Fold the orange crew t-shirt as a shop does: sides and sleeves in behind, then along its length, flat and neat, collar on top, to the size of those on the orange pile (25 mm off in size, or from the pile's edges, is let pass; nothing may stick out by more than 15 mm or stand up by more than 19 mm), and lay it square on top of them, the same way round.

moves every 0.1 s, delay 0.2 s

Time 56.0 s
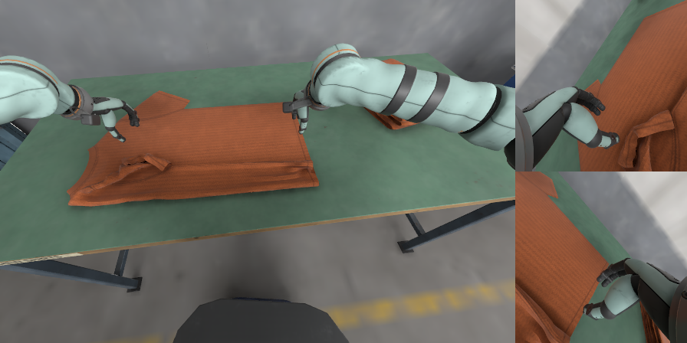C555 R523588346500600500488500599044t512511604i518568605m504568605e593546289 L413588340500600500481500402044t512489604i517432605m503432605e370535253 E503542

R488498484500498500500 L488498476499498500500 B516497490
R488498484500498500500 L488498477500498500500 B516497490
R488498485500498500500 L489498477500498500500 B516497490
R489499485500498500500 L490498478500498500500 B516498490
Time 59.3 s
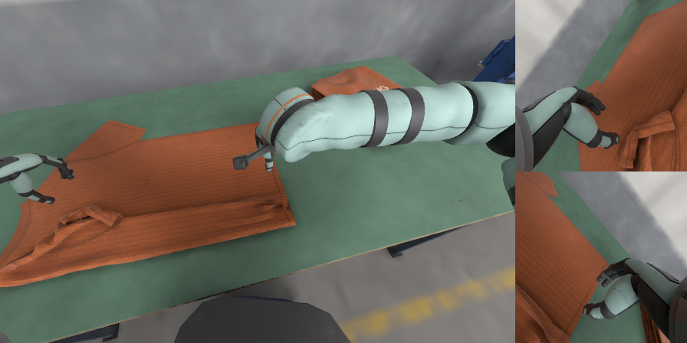C556 R508587319500600500483500599044t512511604i518568605m504568605e586540288 L398587307500600500486500401044t512489604i517432605m503432605e379505223 E508543

E606524
E588520
E556513
hold
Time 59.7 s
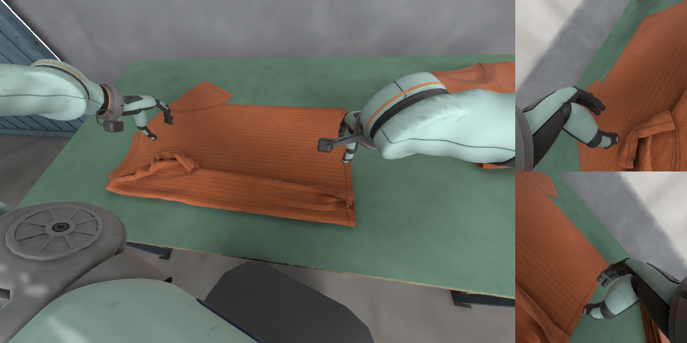C559 R545586309500600500526500597044t512511604i518568605m504568605e604539249 L440586344500600500446500416044t512489604i517432605m503432605e388504275 E533549

hold
hold
hold
hold
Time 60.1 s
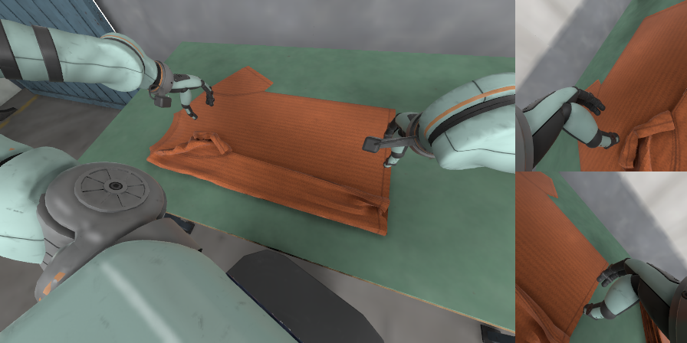C560 R552586304500600500535500594044t512511604i518568605m504568605e605539239 L451586349500600500438500421044t512489604i517432605m503432605e393503286 E538550

hold
R500499497t500502500i500497500m500497500 L499500499499495500500t500498500i500501500
R500500495t501508500i500496500 L497501500498491501500t500499500i500500501
R500501493t500503500i500498500m500498500 L494504501497490502500t500495500i500503500m500502500
R499503491t500505500i500495500m500495500 L492507501497489501500t500499500i500502500
R499504488t501510498i500493499m500495499 L490509502498489501500t500494500i500504500
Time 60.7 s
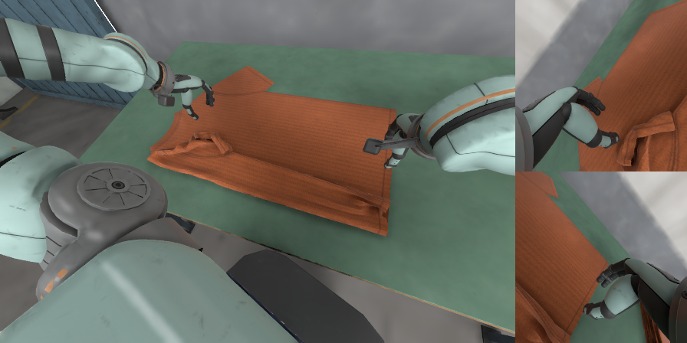C560 R552586303500600500535500594038t513515604i518565605m504566605e606539238 L450587349499600498446497416043t513488604i517433605m503432605e394503287 E538550

R499505486t500501500i500498500m500498500 L489511502498489502500t501500500i500501500m500502500
R499506485t500500501i500499500m500499500 L488512502497489502500t500501500
R498506484500499500500t500508498i500494499m500496499 L488513503497489501500t500501500m500501500
R498507483t499500500i500499500m500498500 L490513502498490501500m500501500
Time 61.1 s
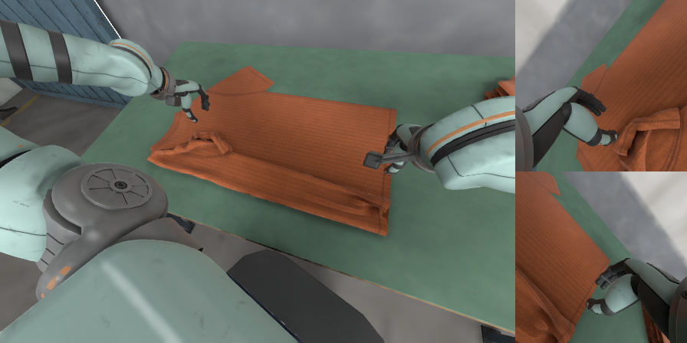C560 R552589299500600500535500594028t513520604i518560605m504562605e607540236 L446592351498600493461493408037t513485604i517436605m504434605e395504290 E538550

R499508483t500504500i500496500m500495500 L491512502498490502500
R499508483i500498501m500496501 L493511501497489502500t500495500i500503500m500502500
R498508483m500496500 L495511500498490501500t500499500i501500500m499500500
R499509483t500503500i500496500m500495500 L498510500499494501500i500501500m500501500
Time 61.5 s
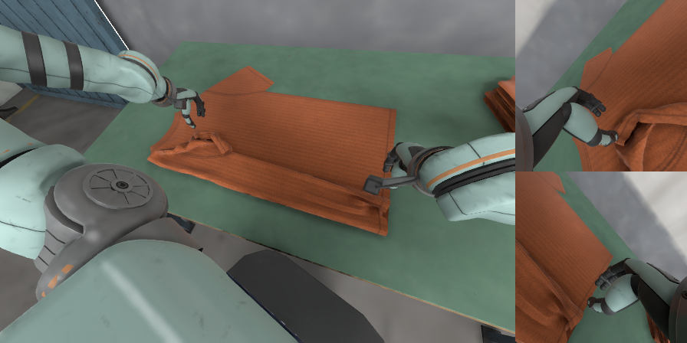C560 R551593292500600500534500594023t513522604i518558605m504558605e609542234 L441599352497599488476488404038t513486604i517435605m504436605e395507294 E538550

R499509484t501509498i500494499m500497499 L499509499499497501500
R499508486t502521492i500486495m500493497 L499510499
R499508488t500502500i500496500m500496500 L499510499499499500500
R499508490t499498502i500499501 L500510499499499500500
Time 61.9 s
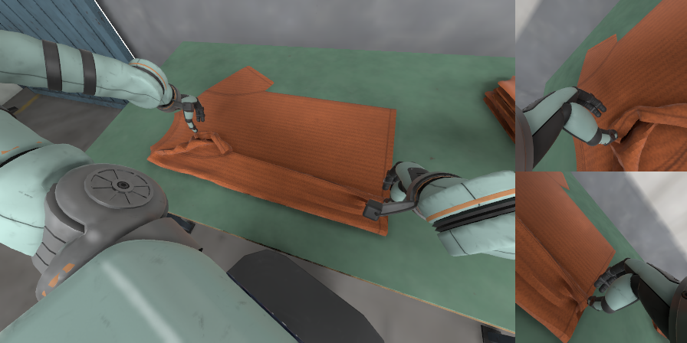C559 R550597285500600500534500594012t513528604i518552605m504553605e610544232 L440604352497599486484485402035t513485604i518437605m503437605e395509298 E538550

R499507492500499501500t499494504m500498502 L500510499499499500500
R500507494t500499500i500499500m500499500 L500508499
R500507495500500500500t501514495i499490497m500495498 L500506499500499500500
R500508496t500501500i500499500m500499500 L500504499499499500500
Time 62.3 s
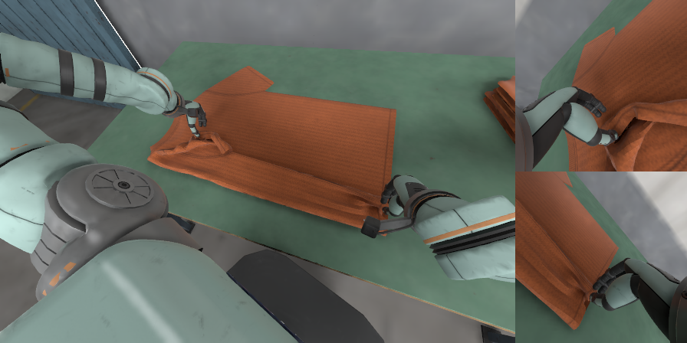C560 R550601282500600500533500594006t513530604i518549605m504549605e611548230 L440609352498599484486484402035t513485604i517437605m504437605e395512301 E538550

R500508496t500498502i500502501 L500502499
R500508496 L500500499
R500509496t500497501
R500508497 Lt500494499i500504499m500502499
